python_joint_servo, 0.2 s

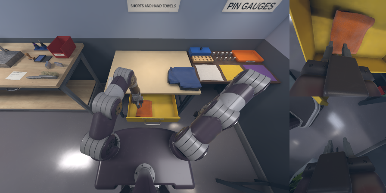R joints 48 58 -3 128 34 -2 -138, 263 -419 806, -2 0 -100, 83 -55 -2, 35. L joints -17 57 22 87 19 15 -2, 434 51 760, -2 -8 -100, -1 -100 8, 32. Torso joints 731. Base. Head 0 58. Camera 11 -2 1592, 53 0 -85, 0 -100 0
right.servo_j([0.837, 1.010, -0.057, 2.226, 0.586, -0.028, -2.405])
right.gripper.move(0.035)
left.servo_j([-0.305, 0.992, 0.388, 1.514, 0.335, 0.256, -0.031])
left.gripper.move(0.032)
torso.move(0.731)
base.move(0.000, 0.000, 0.000)
head.move(-0.001, 1.011)

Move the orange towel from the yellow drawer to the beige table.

right.servo_j([0.837, 1.010, -0.059, 2.227, 0.586, -0.027, -2.406])
left.servo_j([-0.358, 0.971, 0.349, 1.552, 0.207, 0.268, 0.147])
left.gripper.move(0.035)
